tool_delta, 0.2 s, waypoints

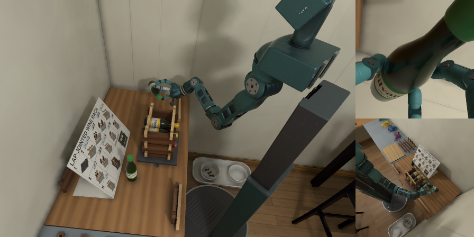R -51 784 1032, -98 1 21, 3 -99 16, 47, tips 0 -48 152, 21 12 149, -19 11 149. Base. Camera 1026, 7 71 70, 100 -10 0

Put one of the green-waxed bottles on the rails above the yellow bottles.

R527509507509518478485t500543483i484474485m508478491 B500500500
